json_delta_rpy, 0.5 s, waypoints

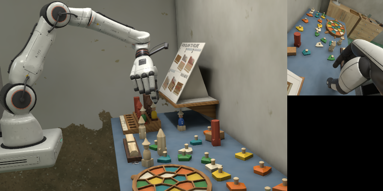R 610 109 176, 18 -4 -98, -28 -96 -1, 21, tips 21 37 176, 22 97 178, 9 62 105, -14 57 94, -30 56 84. Base. Camera 398 -1310 433, 11 98 -17, 99 -12 -8

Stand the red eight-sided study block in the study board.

{"arm": {"position": {"x": 108.7, "y": -128.2, "z": 0.3}, "rotation": {"roll": -0.5, "pitch": -0.9, "yaw": 34.1}, "thumb": {"thumb_x": 0.2, "thumb_y": -0.1, "thumb_z": 0.0}, "index": {"index_x": -0.2, "index_y": -0.7, "index_z": -0.1}, "middle": {"middle_x": -0.1, "middle_y": 0.2, "middle_z": 0.4}, "little": {"little_x": 0.5, "little_y": 0.0, "little_z": -0.2}}, "base": {"forward": 0.1, "left": -0.2, "turn_left": 0.0}}
